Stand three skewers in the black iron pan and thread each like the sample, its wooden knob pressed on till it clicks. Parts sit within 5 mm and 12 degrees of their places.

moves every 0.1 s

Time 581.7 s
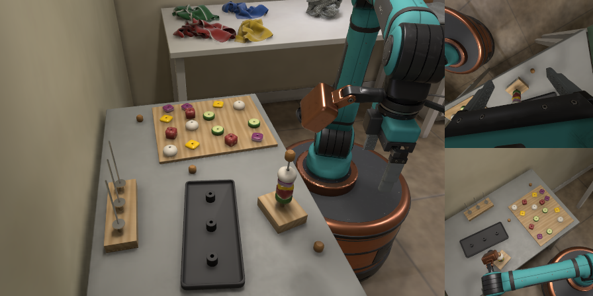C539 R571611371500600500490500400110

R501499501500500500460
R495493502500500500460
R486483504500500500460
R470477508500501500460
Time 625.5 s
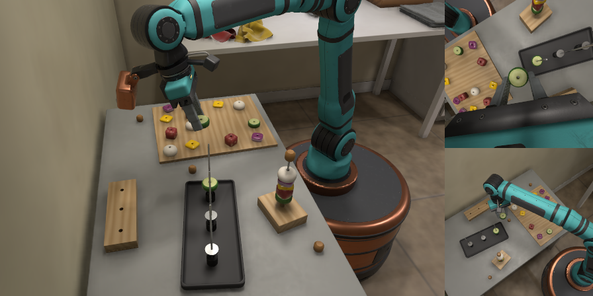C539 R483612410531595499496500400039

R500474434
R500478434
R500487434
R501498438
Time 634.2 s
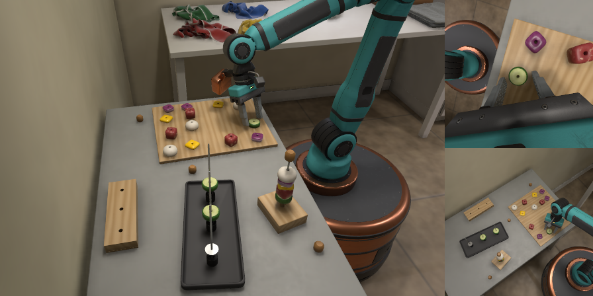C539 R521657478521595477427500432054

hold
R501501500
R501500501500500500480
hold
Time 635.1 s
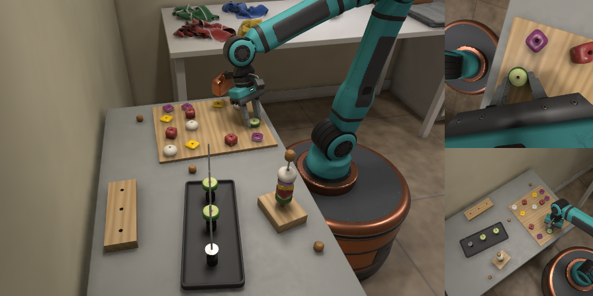C539 R521658478521595477427500432039

R498451490500499500500
R496442482500498500500
R492440471500495500500
R490443462499493500500
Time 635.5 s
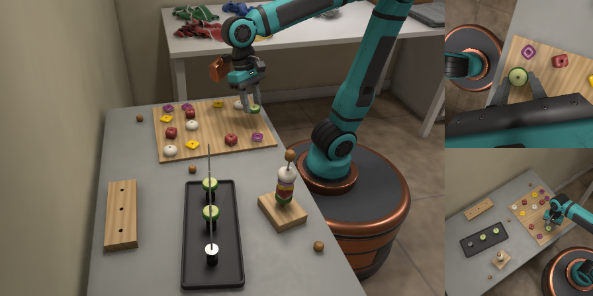C539 R520640473521595478428500430039

R487450453499490500500
R485457447499489500500
R484463443499488499500
R483468440499488499500
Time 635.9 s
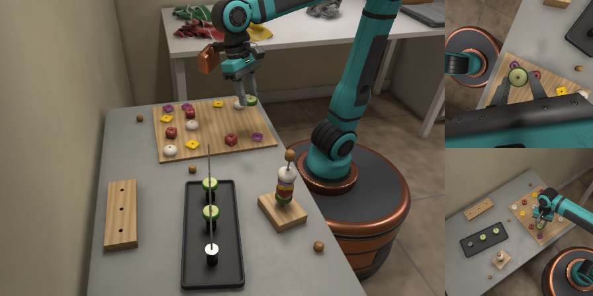C539 R515625456524595481437500422039

R483473437499487499500
R482477436499486500500
R482481435499485500500
R481483435499485500500
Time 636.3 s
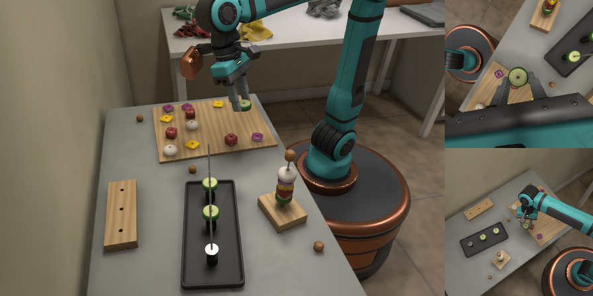C539 R509616435526595485451500413039

R481485434499486500500
R481487434499486499500
R481489434499486499500
R481490434500486500500
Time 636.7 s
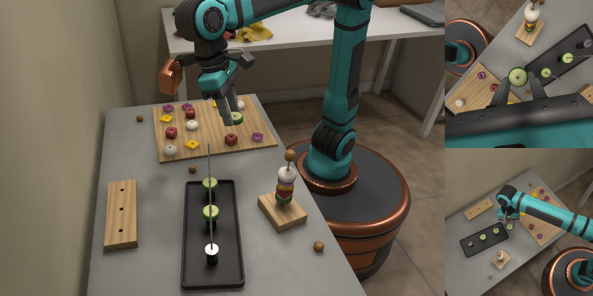C539 R503612415529595489464500407039

R481490434500486500500
R481491434499486500500
R481492434499487500500
R481492434499488500500
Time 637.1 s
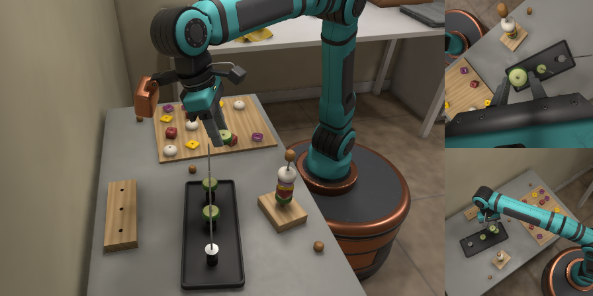C539 R495609390530595495482500402039

R481493434499489500500
R481495434499490499500
R481498435500493499500
R482501438500495499500
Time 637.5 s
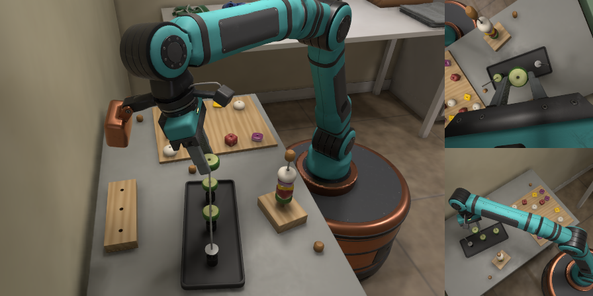C539 R488607368531595498494500400039

R485506449
R490510463
R494508480
R498504491
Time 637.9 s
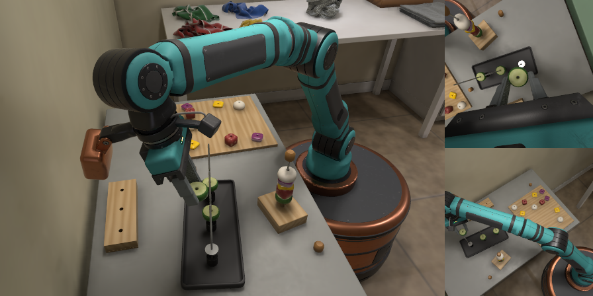C539 R484610353531595499496501400039

hold
R501499500
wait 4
R501498502
hold
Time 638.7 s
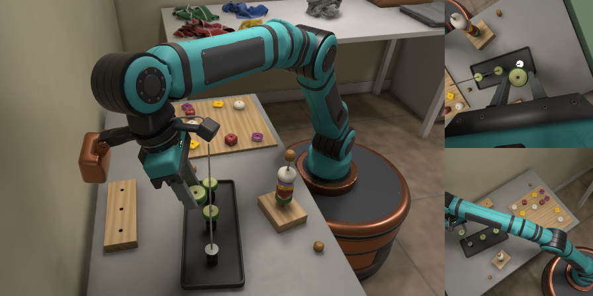C539 R484611352531595499496500400039

hold
hold
hold
R509500501
R517502501
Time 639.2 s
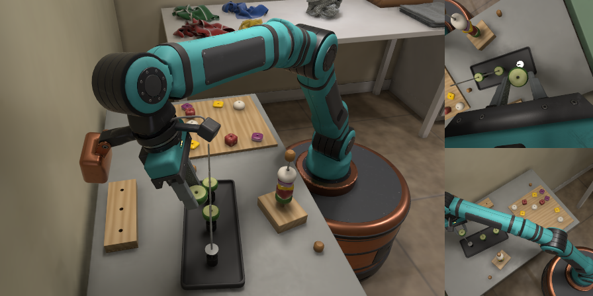C539 R484611352531595499496500400039

R520505500
R517507501
R510509501
R505511501
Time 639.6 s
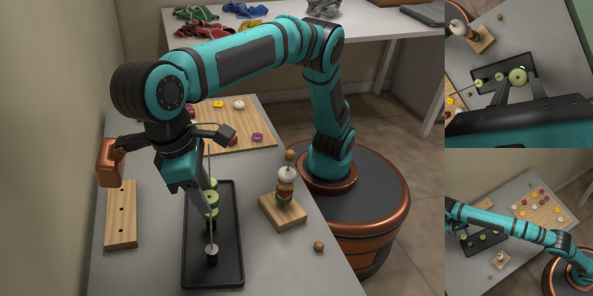C539 R490614352531595499496500400039

R503513501
R502517501
R502526501
R501535501
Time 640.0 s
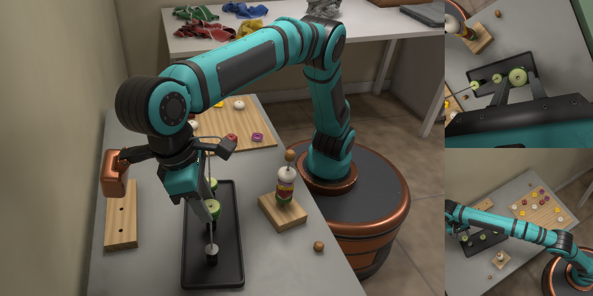C539 R490621352531595499496500400039

R501543501
R501546501
R501547501
R501546501
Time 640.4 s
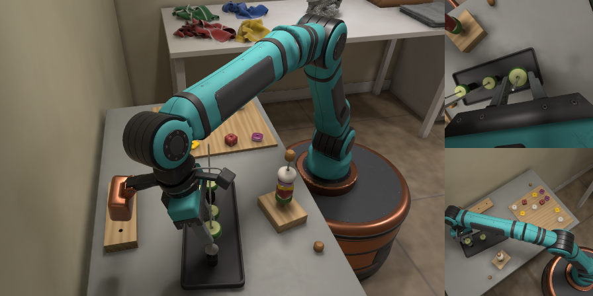C539 R490637352532595499496500400039

R501540501
R501532501
R501519501
hold
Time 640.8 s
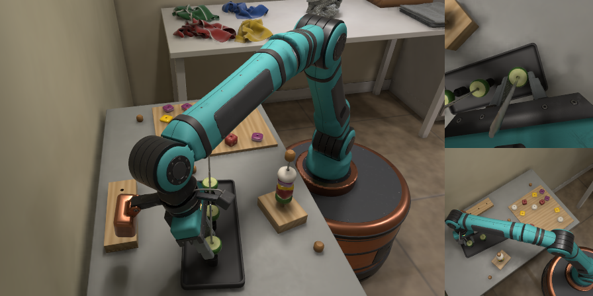C539 R490648352531595499496500400039

hold
hold
hold
R501499500500500500514
hold
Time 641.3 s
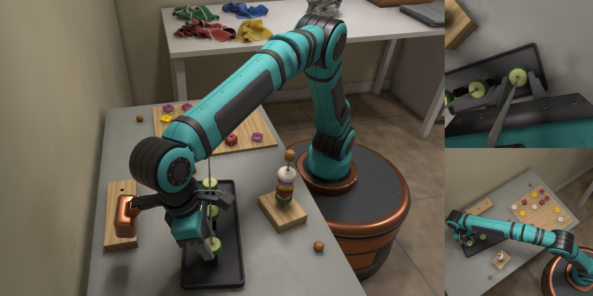C539 R490648352531595499496500400049

hold
R501498501
R501489501
R501474501
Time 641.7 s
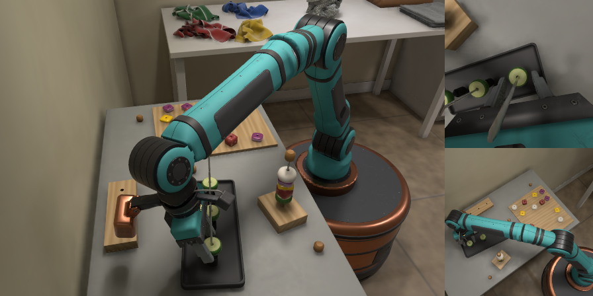C539 R490647352531595499496500400053

R501455502
R501440503
R501431504
R502428506
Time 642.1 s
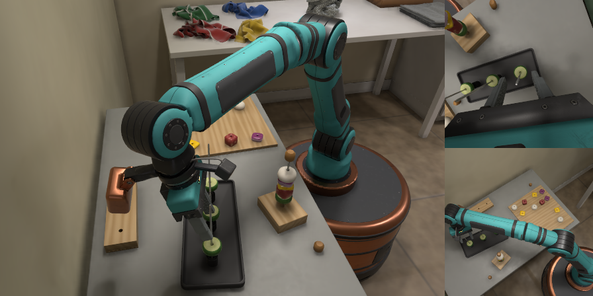C539 R490628353531595499496500400053

R502428509
R503428513
R504432522500498500500
R506440534500496500500
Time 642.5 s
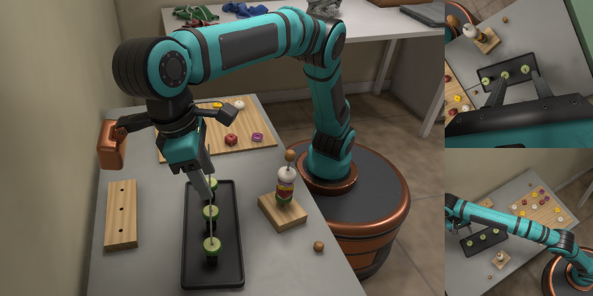C539 R491605357531595499497500400053

R507460547500493500500
R509487557500489500500
R510511563500486500493
R510525565500485500500
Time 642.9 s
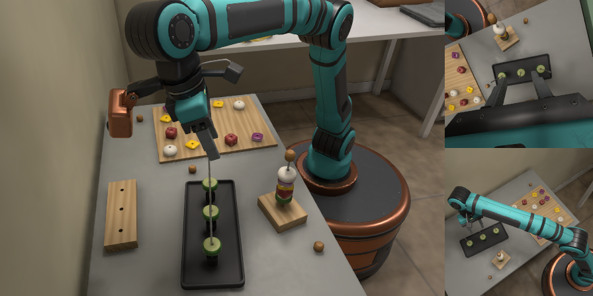C539 R493600373531595502507500400052

R510530566500484500500
R510532565500483500500
R509533565500482501500
R509533565500481501500
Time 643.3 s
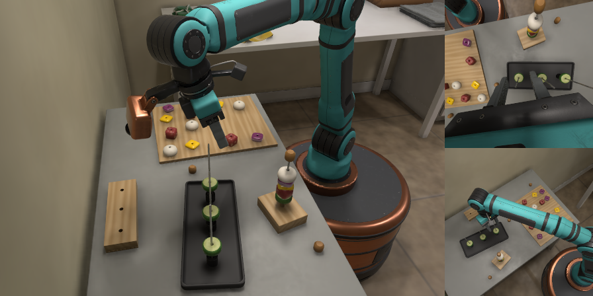C539 R496612398530595508529499404046

R509533566501481501500
R509533565501482501500
R509533564501482501500
R509533564500483500500
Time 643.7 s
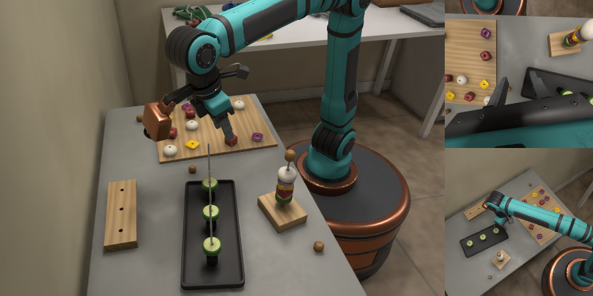C539 R498624419527595515549500413046

R508534564500483500500
R508536563500484500500
R508538561500486501500
R508539558500488501500
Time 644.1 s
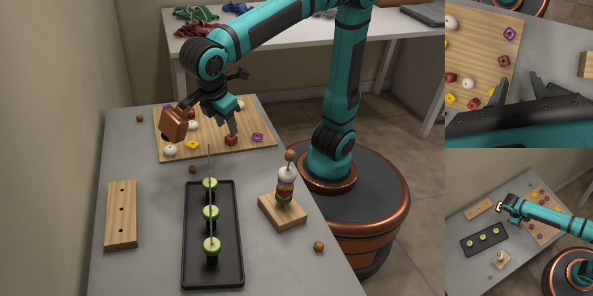C539 R501637440524595519564499423046

R507538550500492501500
R506534537
R504526523
R503514511
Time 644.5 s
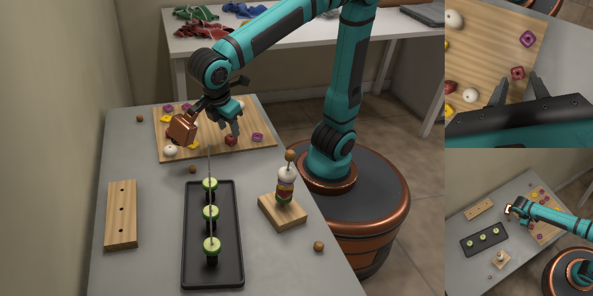C539 R502648452523595520568499427046

hold
hold
hold
R500509501500498500500
R500518501500497500500
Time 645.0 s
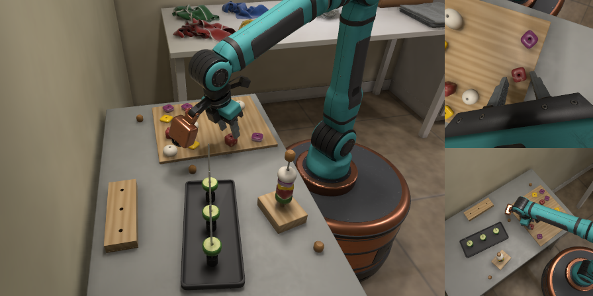C539 R502649453523595521568500427046

R500524501
R501522501500498500500
R501515501
hold
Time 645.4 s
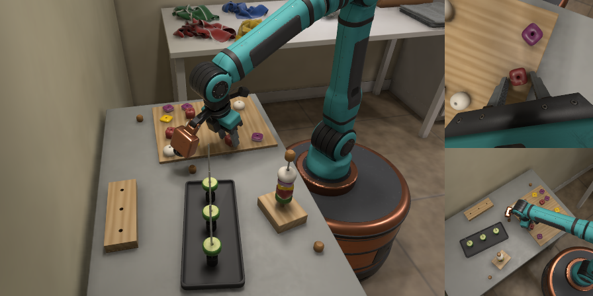C539 R502657453522595521570500429046

hold
R501499500500500500480
R501499500
hold
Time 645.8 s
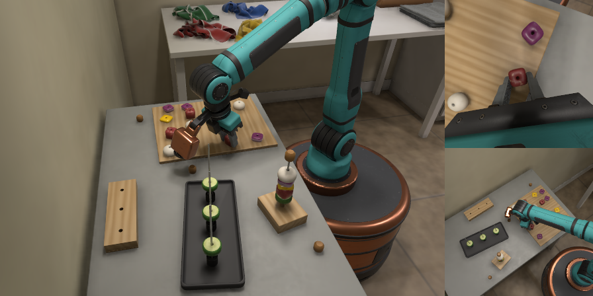C539 R502658453522595522570500429033

R501499501
R501497500
R499485496
R497471489500501501500
R492458477500506501500
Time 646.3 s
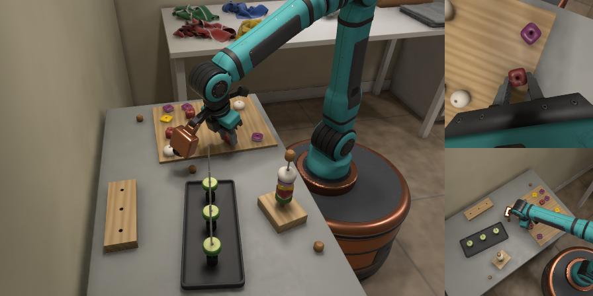C539 R502654451522595522570500429032

R489452466500511500500
R486452458500517499500
R485453454500520499500
R485455453500522500500
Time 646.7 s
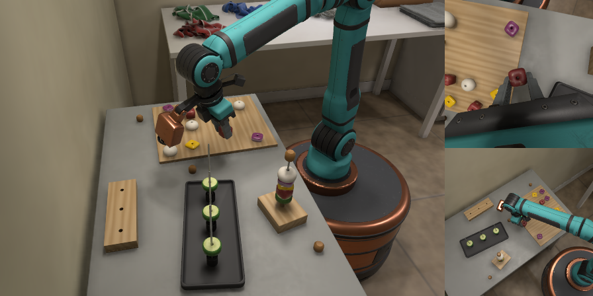C539 R498641440525595519560500420032

R486456453500523500500
R486458454500524500500
R486458454499524500500
R485458452499523500500
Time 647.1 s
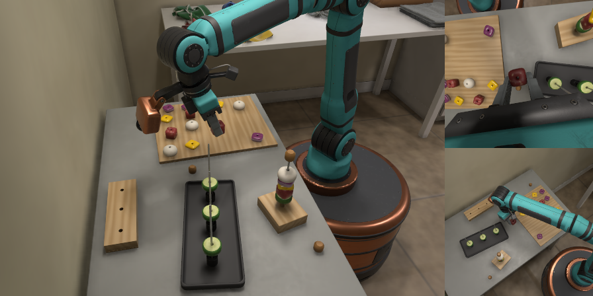C539 R492625422529595511533501406032

R484457450499522499500
R483459449500520499500
R483464449500517499500
R486478457500511500500
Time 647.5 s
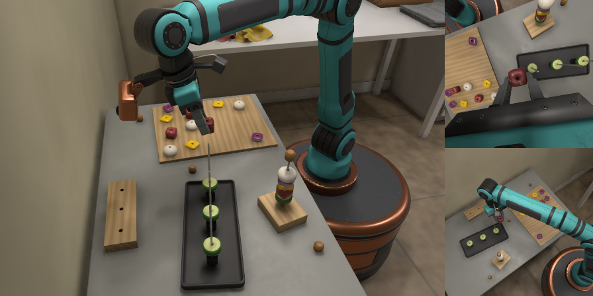C539 R486611405531595503510500401032

R490492468499506500500
R495500482
R498501492
hold
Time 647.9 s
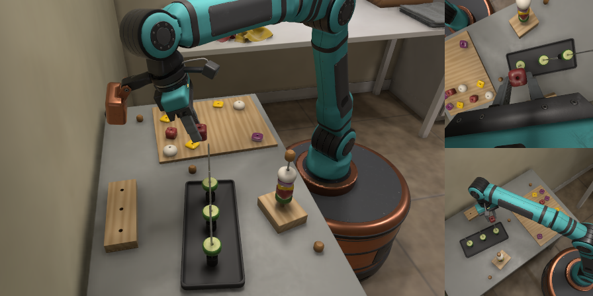C539 R483610397531595501505500400032

hold
hold
R508501501
R515504501
R517507502
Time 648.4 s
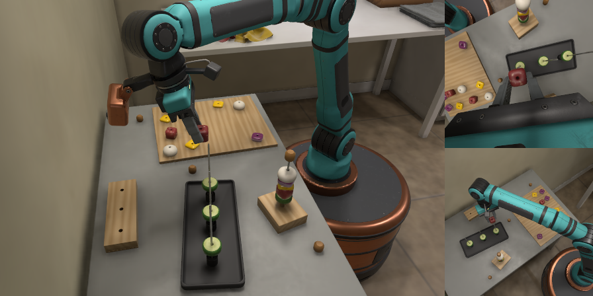C539 R485610397531595501505500400032

R513509502
R507511501
R503513501
R501518501
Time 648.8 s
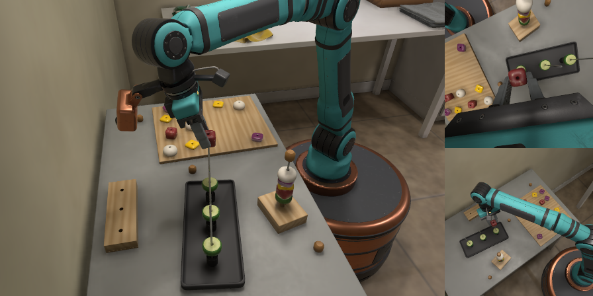C539 R488614397531595501505500400032

R501526501
R501535501
R501543501
R501547501
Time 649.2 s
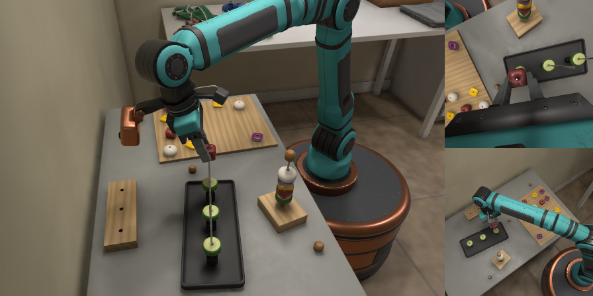C539 R488624397531595501505500400032

R501547501
R501541501
R501533501
R501521501
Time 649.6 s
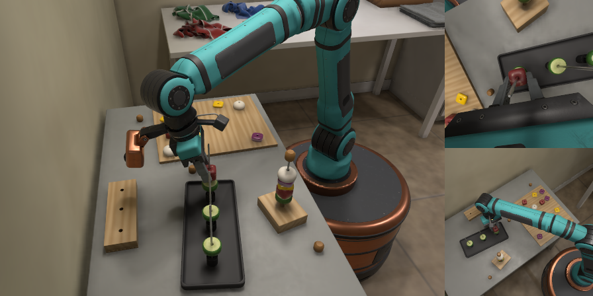C539 R488641397531595501505500400032

hold
hold
hold
hold
R501498501500500500514
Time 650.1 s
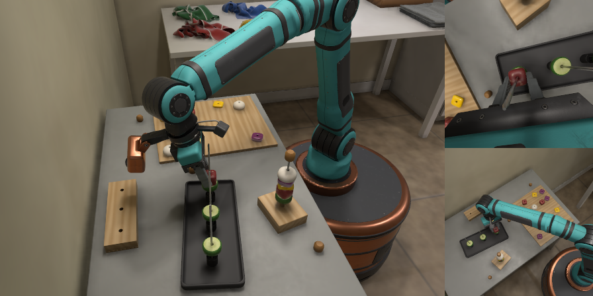C539 R488643397531595501505500400032

R501498501500500500513
hold
hold
R498491501
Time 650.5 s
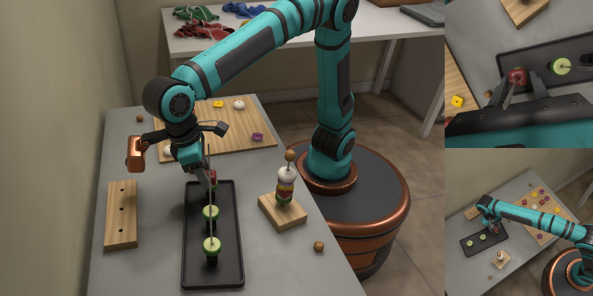C539 R488643397531595501505500400045

R494476502
R488463511500503500500
R483457526500507500500
R482462542500513500500
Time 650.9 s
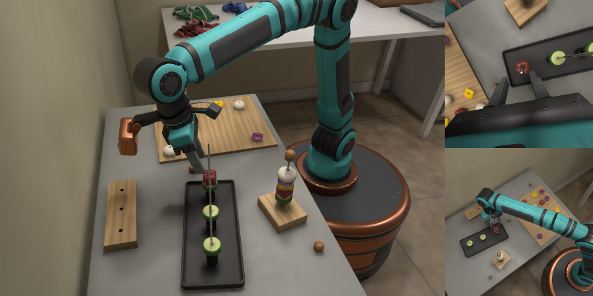C539 R483632402531595500500500400045

R484473553500518500500
R487485558500522500500
R490494558500524500500
R492500555501524500500
